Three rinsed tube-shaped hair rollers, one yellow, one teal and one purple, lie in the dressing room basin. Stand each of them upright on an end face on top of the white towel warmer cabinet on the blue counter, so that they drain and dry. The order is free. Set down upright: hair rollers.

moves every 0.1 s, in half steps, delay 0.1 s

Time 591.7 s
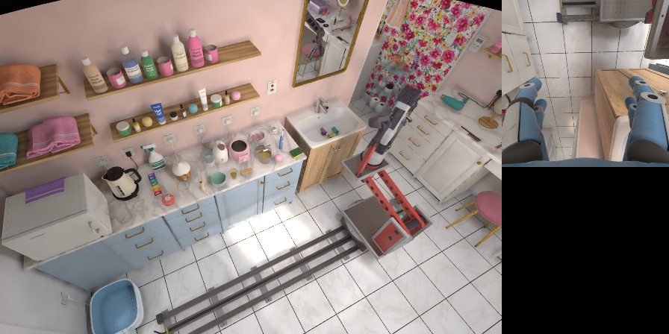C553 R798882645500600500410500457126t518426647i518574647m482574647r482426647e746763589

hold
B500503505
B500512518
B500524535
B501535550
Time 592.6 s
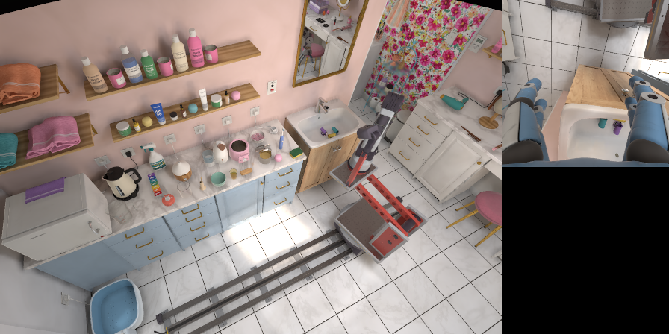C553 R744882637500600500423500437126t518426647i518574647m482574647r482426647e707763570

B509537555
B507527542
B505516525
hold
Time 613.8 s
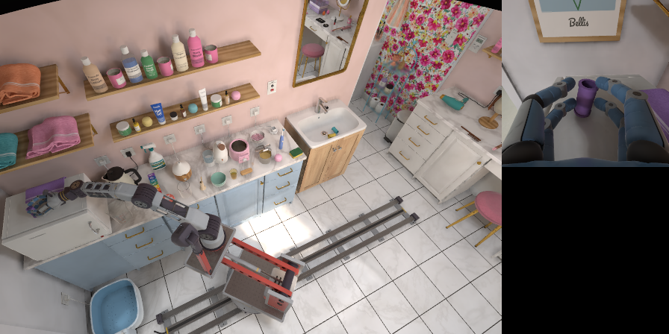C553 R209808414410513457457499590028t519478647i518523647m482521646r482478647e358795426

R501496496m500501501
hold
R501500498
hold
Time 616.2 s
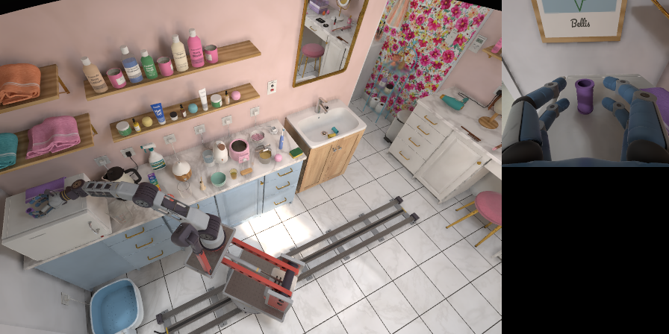C553 R215806415411513456456499590054t519465647i518535647m482535647r482465647e363790427

R595486529502492494500
R604482531502488494500
R604484529504486493500
R605484527504484493500
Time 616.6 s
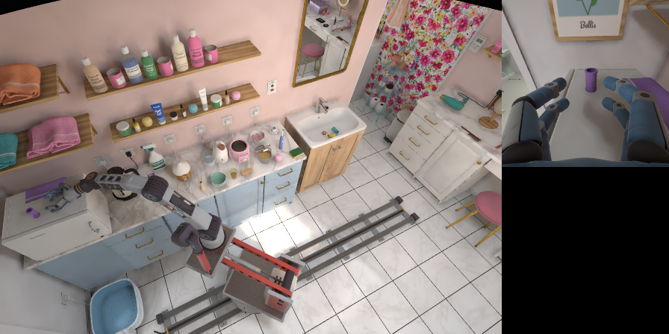C553 R236803421415517450450499586054t519465647i518535647m482535647r482465647e380778429

R606482526505484494500
R606484528506484492500
R607482524505482491500
R607484524505480491500
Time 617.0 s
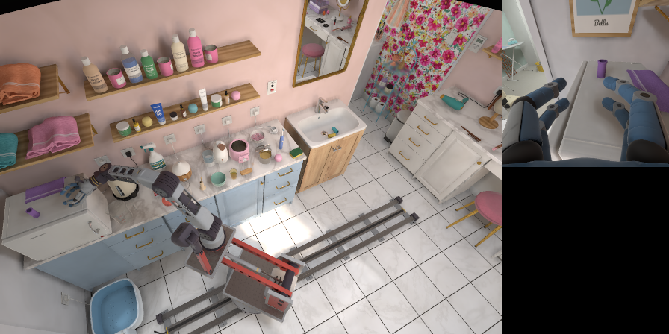C553 R259800427422523442440499580054t519464647i518535647m482535647r482465647e395771430

R607482524505480491500
R607482524506482492500
R606482523506482492500
R606482523506480492500
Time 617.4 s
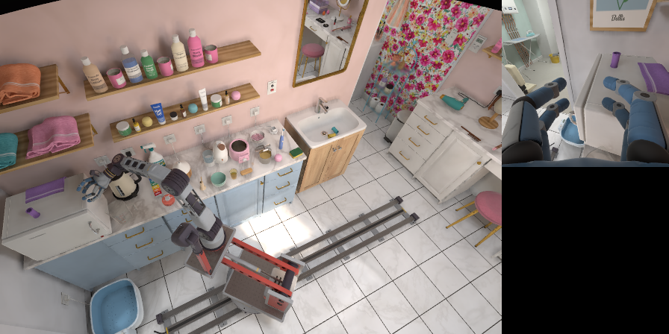C553 R282796431431529434431499572054t519464647i518535647m482535647r482465647e408767429

R606484523506480492500
R606482523508480494500
R603482520508480494500
R594484518506482492500
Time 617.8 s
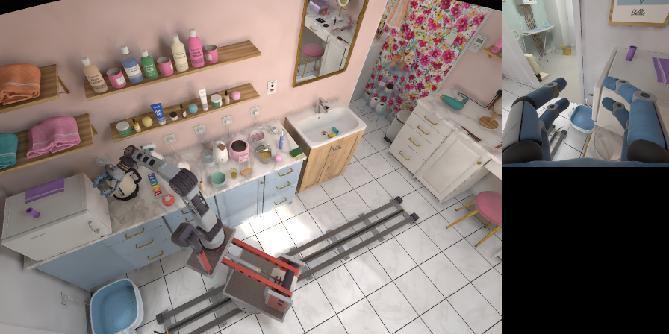C553 R304793435442535427422499562054t519464647i518535647m482535647r482465647e418764426

R583486516505484494500
R569488513507484495500
R551492511505488497500
R526496506
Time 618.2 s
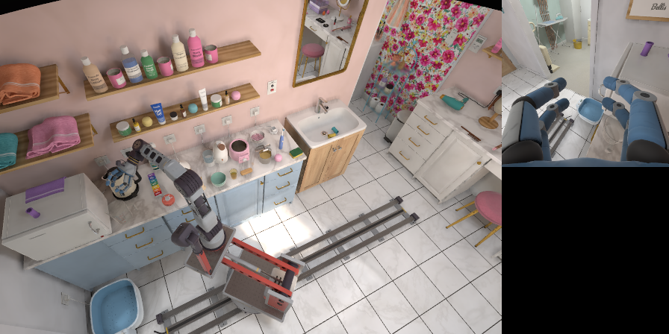C553 R320791438450540423416499554054t519464647i518535647m482535647r482465647e423763425

hold
hold
hold
B499500500
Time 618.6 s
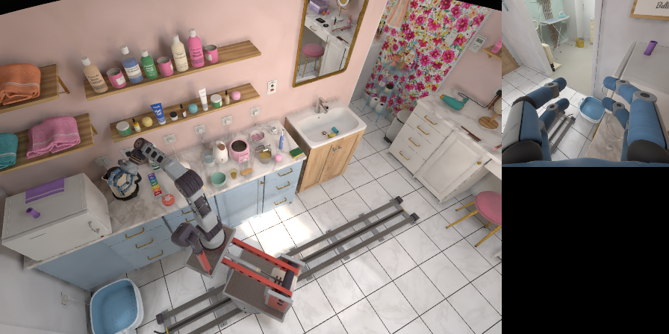C553 R321791438451540423416499554054t519464647i518535647m482535647r482465647e423763425

B497497498
B494492496
B490488493
B485484491
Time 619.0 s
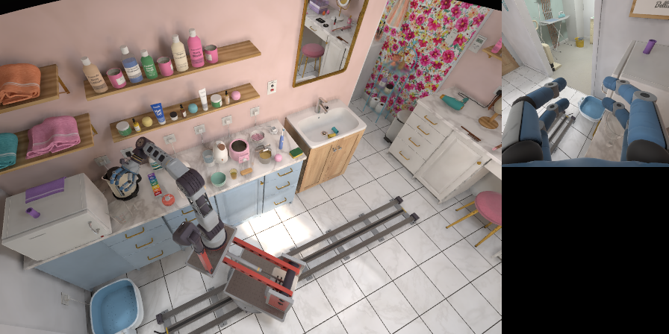C553 R324791442450540423416499554054t519464647i518535647m482535647r482465647e426763427

B482479488
B479474486
B475470483
B472466481
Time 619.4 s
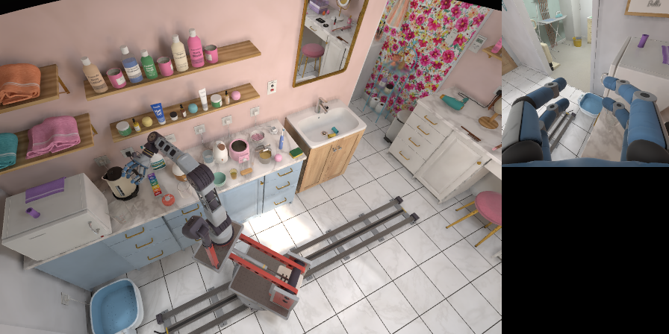C553 R339791455447540425418499558054t519464647i518535647m482535647r482465647e440763436

B470461479
B468457478
B465454476
B464450474
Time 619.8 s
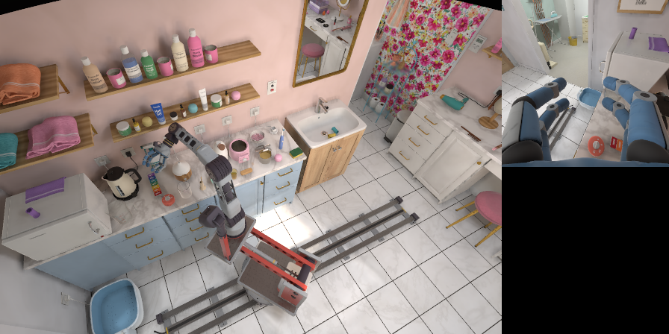C553 R364791476442540429422499563054t519464647i518535647m482535647r482465647e464763451

B464446473
B463443472
R501498498 B462440471
B462438469
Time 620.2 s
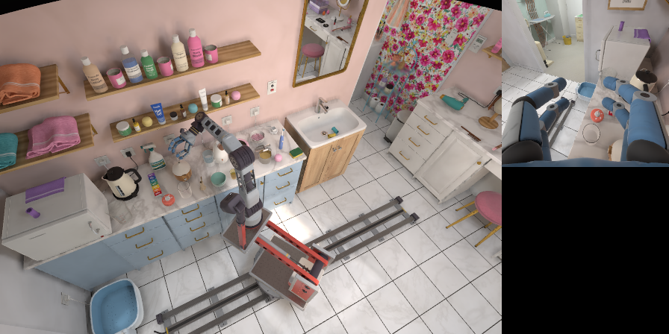C553 R396791503437540434428499569054t519464647i518535647m482535647r482465647e494763470

B463436469
B465434469
B466432469
B467432468
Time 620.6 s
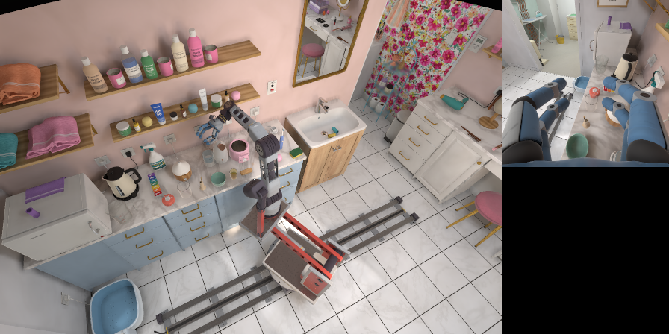C553 R434791532431540440434499576054t519464647i518535647m482535647r482465647e528763490

B469432469
B471432470
B473433470
B476435471
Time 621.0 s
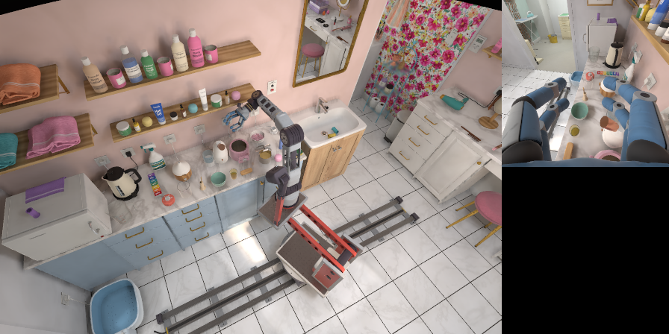C553 R473790560426540447442499581054t519464647i518535647m482535647r482465647e562763509

B478437472
B480440473
B483443475
B485446477
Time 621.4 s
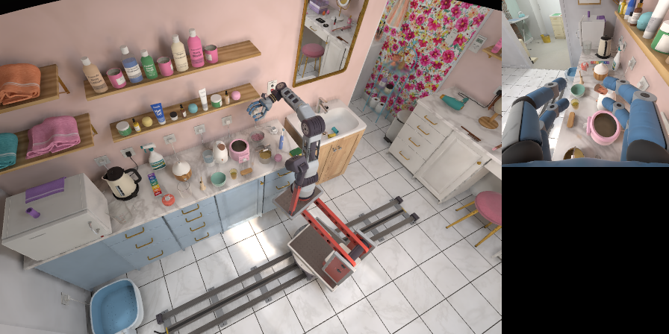C553 R507791584422540453448499586054t519464647i518535647m482535647r482465647e593763526

B487450478
B489455480
B491460482
B493465485
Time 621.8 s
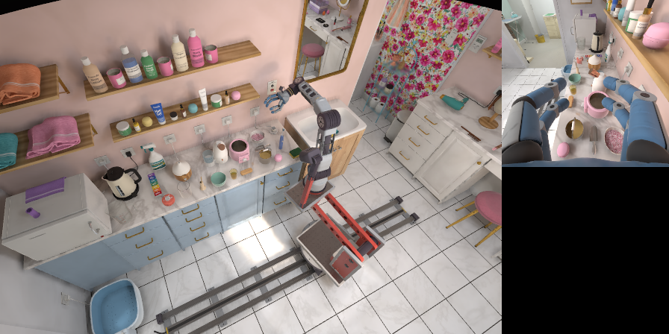C553 R534790600419540458453499588054t519464647i518535647m482535647r482465647e615763538

B494470487
B495475489
B496481491
B498487494
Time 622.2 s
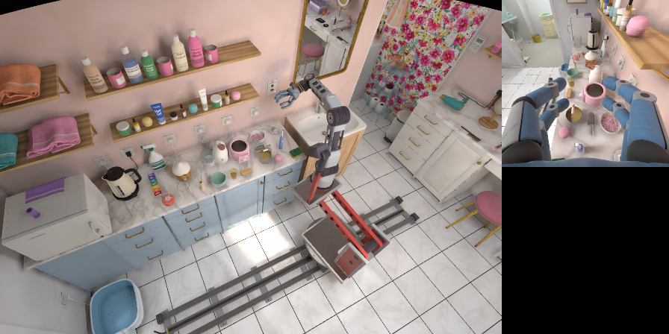C553 R549791610417540460457499590054t519464647i518535647m482535647r482465647e628763544

B499493497
hold
hold
hold
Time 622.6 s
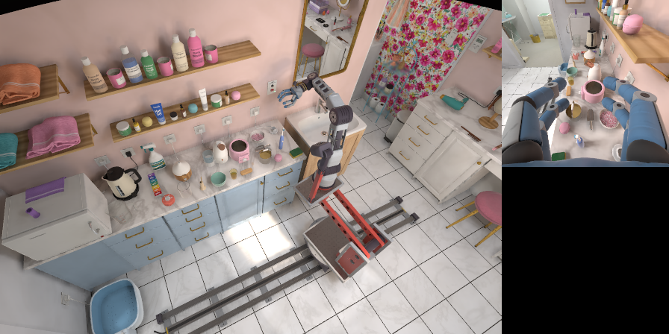C553 R551791611417540461457499590054t519464647i518535647m482535647r482465647e630763545

hold
hold
R524510515501506496500t500502500i500497500m500498500r500502500
R551524529502512488500t500506499i500491498m500492499r500508499
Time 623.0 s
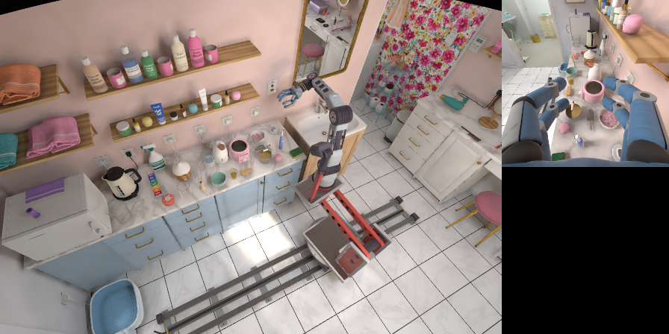C553 R553791612417541462458500591054t519465647i518535647m482535647r482465647e630763545

R572532541501516486500t500502499i500497499m500497499r500503499
R581538549501518483500t500499500i500502500m500501500r500499500
R587542551501520480500
R586546550499520479500
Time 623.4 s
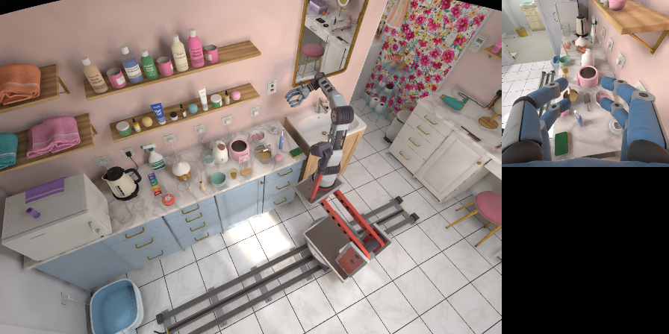C553 R570799622418551473471503596050t519466646i518532646m482532646r482467646e633763545

R586546550499520479500
R586548550499520479500m500501500
R587546549499520479500
R586548550498520480500
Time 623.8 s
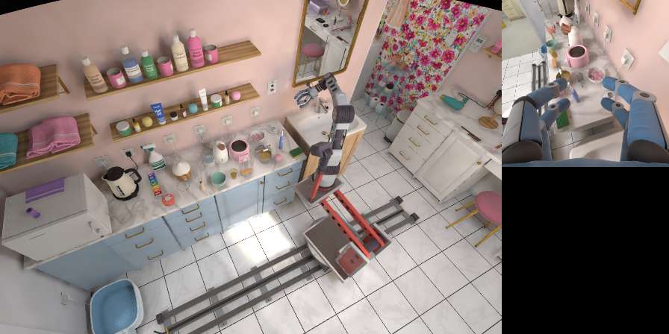C553 R588810633424563485486507599051t519466646i518533647m482533647r482467646e635764548

R584550549497522479500
R583552548497522479500
R583552548495522481500
R583554550494522479500
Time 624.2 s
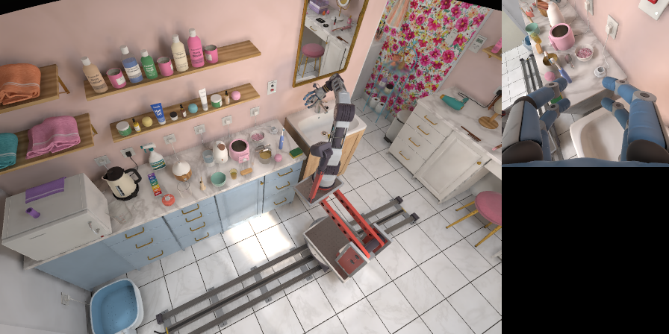C553 R606821644431572494503511599051t519466646i518533647m482534647r482467646e638765554

R583554548494522479500
R581554546494520479500
R581556546493522481500
R581558546493522481500
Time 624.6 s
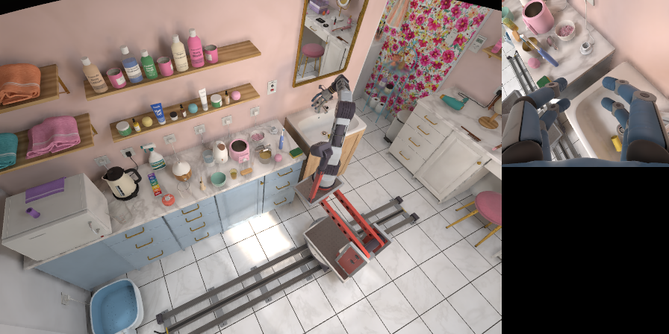C553 R624833654441581500520515597051t519466646i518533647m482534647r482467646e641768563

R581560546491522482500
R580560545488522483500
R580560545488522483500
R578562544488522483500
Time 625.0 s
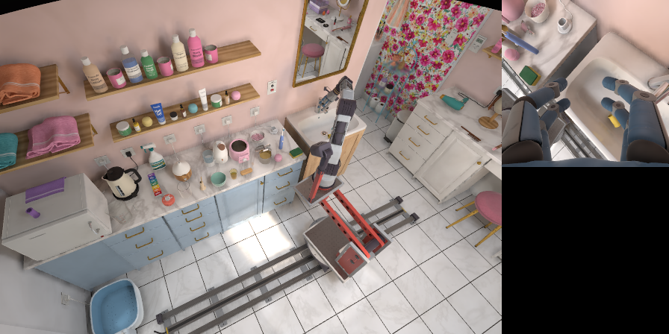C553 R642845664452588501537519591051t519466646i518533647m482534647r482467646e647772573

R578566544488522483500
R576566543487522484500
R578566544487522484500
R575568544486522486500
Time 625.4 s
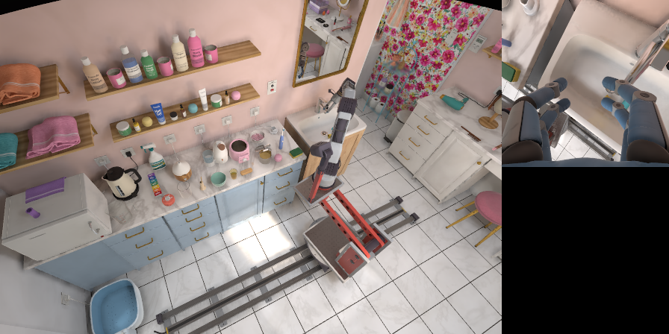C553 R659860673462593500554522581051t519466646i518533647m482534647r482467646e653780586

R574570543486522486500
R575572541485522487500
R573572540485522487500
R572576539483520489500
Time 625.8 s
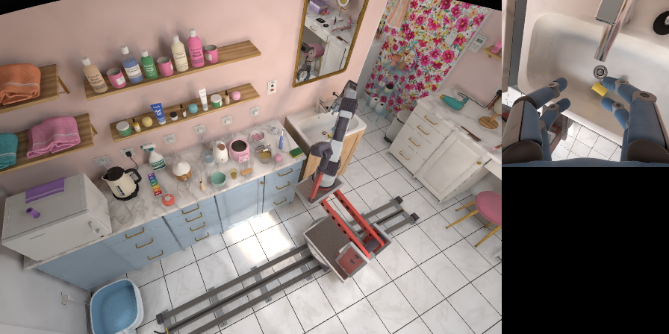C553 R675875682470595494568526569051t519466646i518533647m482534647r482467646e661792600

R570578537485520490500
R569580536484522492500
R564582535484522492500
R561584533485520493500
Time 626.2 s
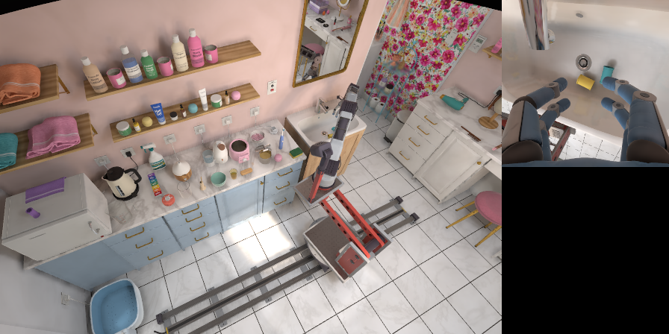C553 R690892689474596486579529554051t519466646i518533647m482534647r482467646e670811613

R551582526487516494500
R540576518488514495500
R524566509493510496500
R512552502496506499500
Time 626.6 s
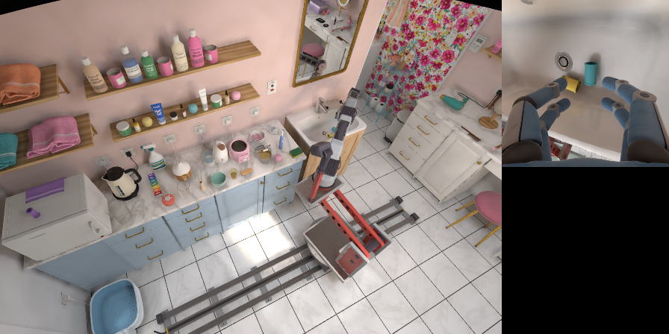C553 R698908693475595480585531542051t519466646i518533647m482534647r482467646e675830621

R503530500
R502512501
R500500500501500498500
hold
